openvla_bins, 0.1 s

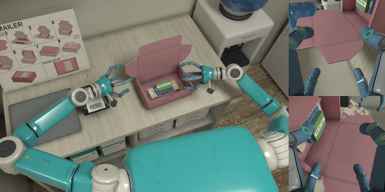R 183 -88 1151, -97 8 22, -13 -96 -25, 91, tips 0 -52 124, 53 0 123, 0 53 123, -49 0 124. L -87 -73 1061, 77 -37 53, 24 92 30, 92, tips 0 53 123, 53 0 123, 0 -53 123, -53 0 123. Base. Camera 1901, 2 -52 -85

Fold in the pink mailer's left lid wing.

128 128 128 128 128 128 189 128 128 128 128 128 128 128 128 128 127 128 128 118 113 137 128 128 128 187 128 128 128 128 128 128 128 128 128 128 128 128 128 128 128
